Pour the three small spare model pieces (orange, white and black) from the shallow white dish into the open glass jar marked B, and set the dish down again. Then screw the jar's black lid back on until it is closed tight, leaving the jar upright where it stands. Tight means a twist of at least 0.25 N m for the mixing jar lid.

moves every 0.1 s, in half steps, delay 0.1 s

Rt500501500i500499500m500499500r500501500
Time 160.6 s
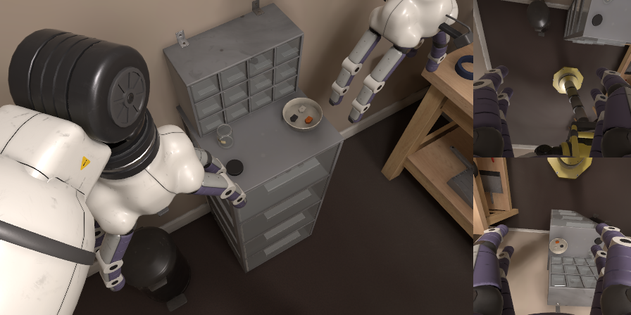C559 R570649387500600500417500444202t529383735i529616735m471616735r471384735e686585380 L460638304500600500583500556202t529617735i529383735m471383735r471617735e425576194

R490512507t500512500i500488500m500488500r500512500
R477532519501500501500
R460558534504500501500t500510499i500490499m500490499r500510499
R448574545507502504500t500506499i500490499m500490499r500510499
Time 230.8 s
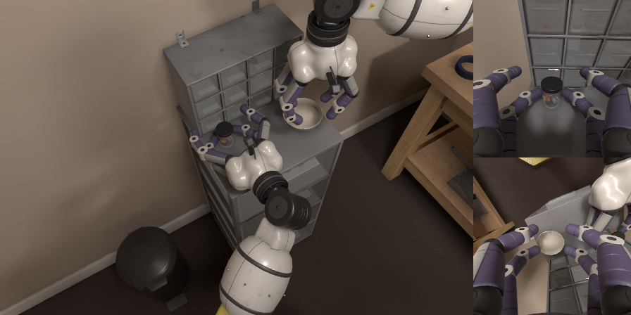C559 R536686401499600500401499486062t530456735i529544734m471544735r471456734e652622391 L475711404453520586588500548133t529576734i529417735m471463734r471537734e463746239

Lt500488500i500512500
Lt500488500i500512500
Lt500488500i500512500
Lt500488500i500512500
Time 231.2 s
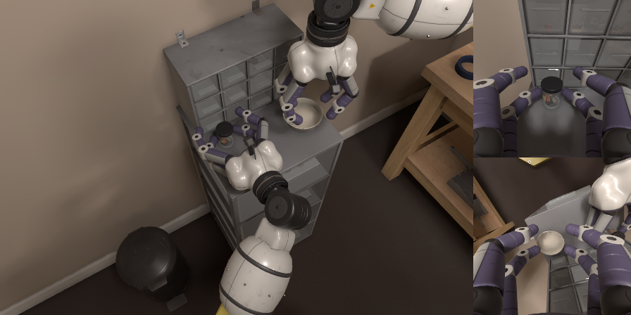C559 R536686401499600500401499486062t530456735i529544734m471544735r471456734e652622391 L475711404453520586588500548102t529559735i529431734m471463734r471537734e463746239

Lt500495500i500512500
Lt500495500i500512500
Li500512500
Li500508500m500491501r500508500
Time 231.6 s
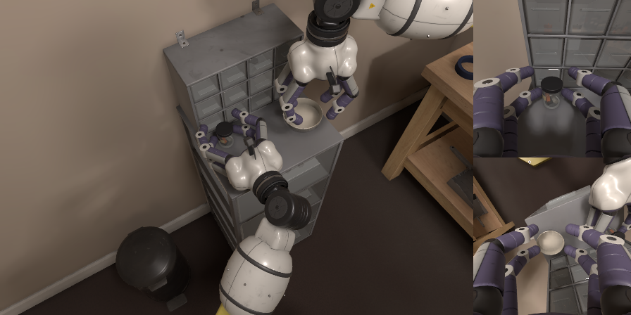C559 R536686401499600500401499486062t530456735i529544734m471544735r471456734e652622391 L475711404453520586588500548076t529549735i529446735m471463734r471537734e463746239

hold
hold
Lm500498500
L501498496r500501500
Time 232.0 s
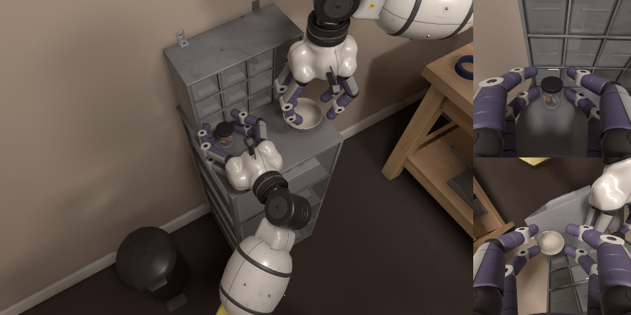C559 R536686401499600500401499486062t530456735i529544734m471544735r471456734e652622391 L475711404453520586588500548067t529546735i529454735m471455735r471545735e463746239

L513498477
L525494455
L534488439
L539478427
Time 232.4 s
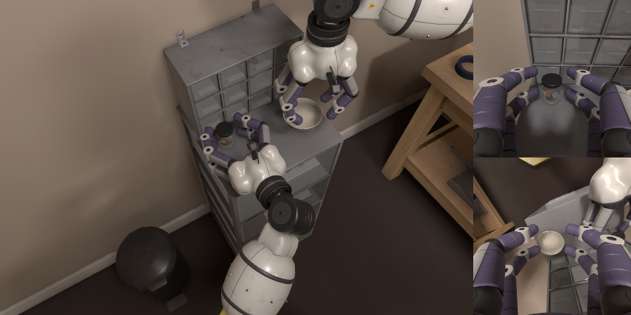C559 R536687401499600500401499486062t530456735i529544734m471544735r471456734e652622391 L478711399453520586588500548066t529546735i529454735m471455735r471545735e463748236

L543462420e504510484
L546448417e506504497
L538446432
L528452452
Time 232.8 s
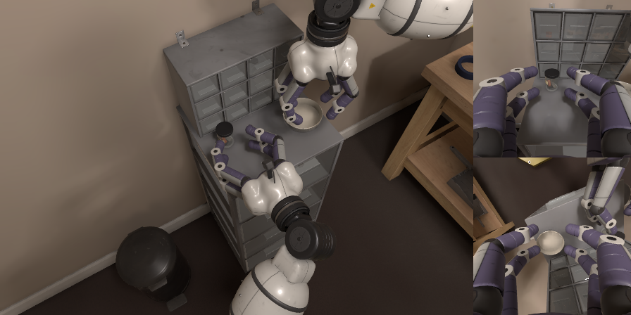C559 R536686401499600500401499486062t530456735i529544734m471544735r471456734e653622391 L487703382454519587588500547066t529546735i529454735m471455735r471545735e464750231

L515470478
L504490496
hold
L500500500
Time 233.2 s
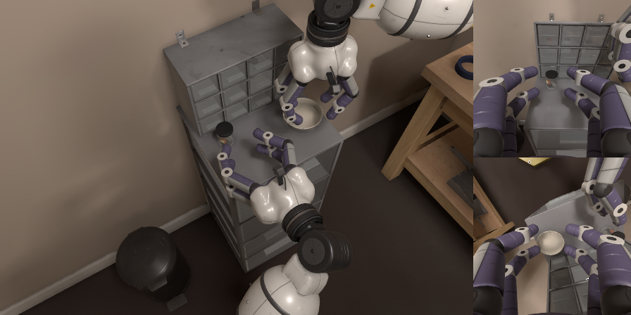C559 R536686401499600500401499486062t530456735i529544734m471544735r471456734e652622391 L491697375454520586588500547066t529546735i529454735m471455735r471545735e465750234

hold
hold
hold
hold
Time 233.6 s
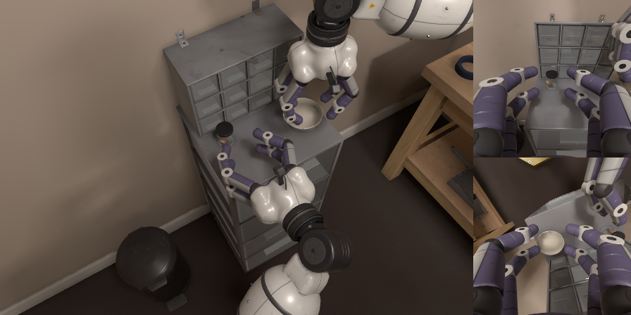C559 R536686401499600500401499486062t530456735i529544734m471544735r471456734e652622391 L491697375453520586588500548066t529546735i529454735m471455735r471545735e465750234

hold
hold
hold
hold
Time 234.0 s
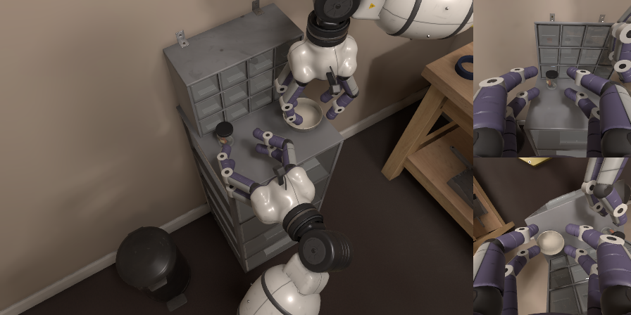C559 R536686401499600500401499486062t530456735i529544734m471544735r471456734e652622391 L491697375453520586588500548066t529546735i529454735m471455735r471545735e465750234

hold
hold
hold
hold
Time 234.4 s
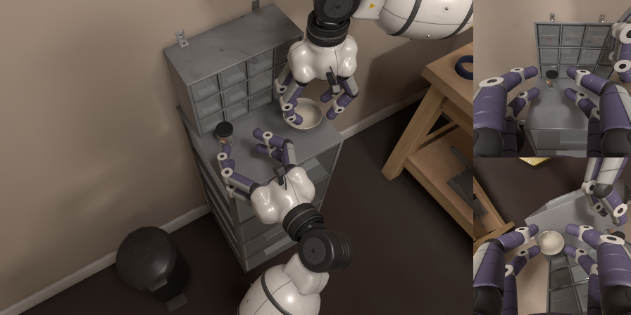C559 R536686401499600500401499486062t530456735i529544734m471544735r471456734e652622391 L491697375453520586588500548066t529546735i529454735m471455735r471545735e465750234

done
